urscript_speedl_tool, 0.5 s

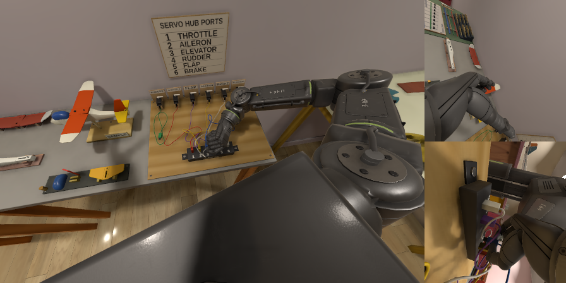R -25 440 229, -85 49 -19, 18 -7 -98, 3, tips 15 27 91, 15 48 92, 5 38 53, -9 37 47, -18 35 43. L -366 128 211, 33 25 91, 88 -43 -20, 81, tips 13 10 103, 18 -89 104, 3 -89 105, -11 -90 102, -24 -88 86. Base. Head -26 60. Camera 490, 0 87 49, 100 0 0

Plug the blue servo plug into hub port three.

speedl(in_tool([0.000, 0.000, 0.000, 0.00, 0.00, 0.00]), a=5) # right
rq_move(255) # right
set_thumb([0.000, 0.000, 0.000]) # right
set_index([0.000, 0.000, 0.000]) # right
set_middle([0.000, 0.000, 0.000]) # right
set_ring([0.000, 0.000, 0.000]) # right
set_little([0.000, 0.000, 0.000]) # right
speedl(in_tool([0.000, 0.000, 0.000, 0.00, 0.00, 0.00]), a=5) # left
rq_move(0) # left
set_thumb([0.000, 0.000, 0.000]) # left
set_index([0.000, 0.000, 0.000]) # left
set_middle([0.000, 0.000, 0.000]) # left
set_ring([0.000, 0.000, 0.000]) # left
set_little([0.000, 0.000, 0.000]) # left
set_base([0.000, 0.000, 0.000])
set_head([0.00, 0.00])
